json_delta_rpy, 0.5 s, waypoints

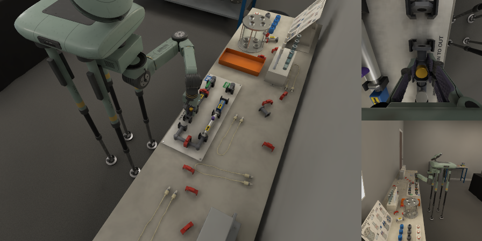R 516 51 48, 0 0 -100, -100 7 0, 24. Base. Camera 805 -709 1080, -25 53 -81, 91 41 -1

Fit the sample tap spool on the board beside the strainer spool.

{"arm": {"position": {"x": 0.1, "y": -0.2, "z": -11.4}, "grip": 0.00}, "base": {"forward": 0.0, "left": 0.1, "turn_left": 0.0}}
